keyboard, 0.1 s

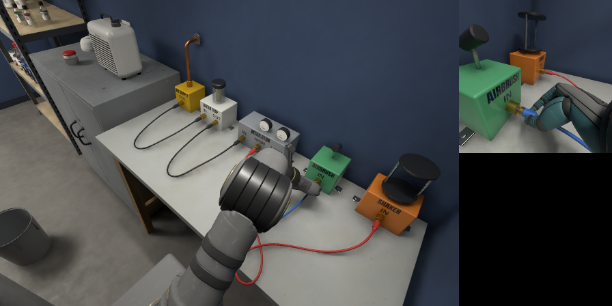R 284 606 478, 40 78 47, 76 1 -65, 2, tips 13 29 104, 13 50 106, 5 38 52. Base. Camera 651, 2 69 72, 100 -3 0

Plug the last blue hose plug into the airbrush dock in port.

> a1 s2 x2 thumb -3 -21 11 index -5 20 12
